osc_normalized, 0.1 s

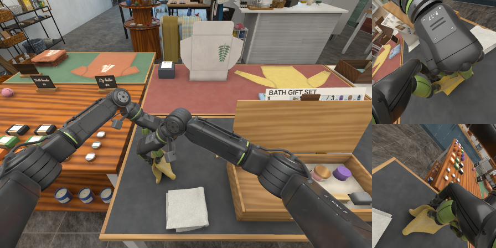R 469 125 114, 8 -1 -100, 1 100 -1, 3, tips 14 28 124, 23 45 124, 6 46 125, -10 43 56, -22 42 51. L 554 121 113, -7 -1 -100, 0 100 -1, 3, tips 17 -34 124, 26 -51 126, 7 -52 124, -10 -43 56, -22 -42 51. Base. Head 0 43. Camera 108 1 638, 73 0 -68, 0 -100 0

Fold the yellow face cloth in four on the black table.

[-0.001, 0.090, 0.046, 0.000, 0.000, 0.000, 1.00, 0.000, 0.000, 0.000, 0.000, 0.000, 0.000, 0.000, 0.000, 0.000, 0.000, 0.000, 0.000, 0.000, 0.000, 0.000, 0.002, 0.090, 0.048, 0.000, 0.000, 0.000, 1.00, 0.000, 0.000, 0.000, 0.000, 0.000, 0.000, 0.000, 0.000, 0.000, 0.000, 0.000, 0.000, 0.000, 0.000, 0.000, 0.000, 0.000, 0.000, 0.000, 0.000]
